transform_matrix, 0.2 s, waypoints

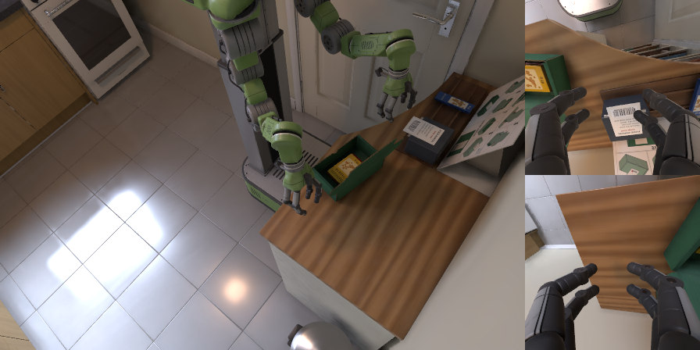R 440 -391 933, 33 -17 -93, 7 99 -16, 42, tips 18 -29 146, 18 29 147, -18 29 147, -18 -29 147. L 477 78 937, 17 -5 -98, 23 97 -1, 80, tips 18 51 147, 18 -45 147, -18 -43 147, -18 41 147. Base. Camera 773 -762 1962, -42 31 -85, 75 64 -14
right matrix: -0.942 0.068 0.328 0.440 0.011 0.985 -0.172 -0.391 -0.335 -0.158 -0.929 0.933; gripper: 0.042; thumb: 0.018 -0.029 0.146; index: 0.018 0.029 0.147; middle: -0.018 0.029 0.147; ring: -0.018 -0.029 0.147
left matrix: -0.957 0.232 0.174 0.477 0.226 0.973 -0.051 0.078 -0.181 -0.010 -0.983 0.937; gripper: 0.080; thumb: 0.018 0.051 0.147; index: 0.018 -0.045 0.147; middle: -0.018 -0.043 0.147; ring: -0.018 0.041 0.147
base: 0.000 0.000 0.000

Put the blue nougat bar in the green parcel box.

right matrix: -0.944 0.063 0.325 0.440 0.010 0.987 -0.162 -0.391 -0.331 -0.150 -0.932 0.934; middle: -0.018 0.029 0.146
left matrix: -0.983 0.139 0.121 0.526 0.138 0.990 -0.017 0.191 -0.122 0.000 -0.992 0.930; gripper: 0.065; thumb: 0.018 0.047 0.147; index: 0.018 -0.039 0.147; middle: -0.018 -0.040 0.147; ring: -0.018 0.037 0.147
base: 0.000 0.001 0.000
